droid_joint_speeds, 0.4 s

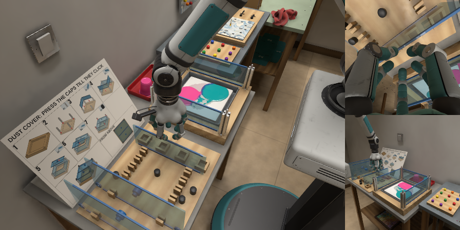R joints -22 33 115 -2 33 114, 500 176 138, 0 -3 -100, 0 -100 3, 36, tips 0 -26 147, 25 -8 147, 15 21 146, -15 21 146, -25 -8 147. Torso joints 781. Base. Camera 238 626 777, 33 -59 -73, -87 -49 0

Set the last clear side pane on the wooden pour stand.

[-0.07, 0.04, -0.04, 0.00, 0.00, 0.07, 0.77, 0.000, 0.000, 0.000, 0.000, 0.000, 0.000, 0.000, 0.000, 0.000, 0.000, 0.000, 0.000, 0.000, 0.000, 0.000, 0.000, 0.000, 0.000, 0.000]
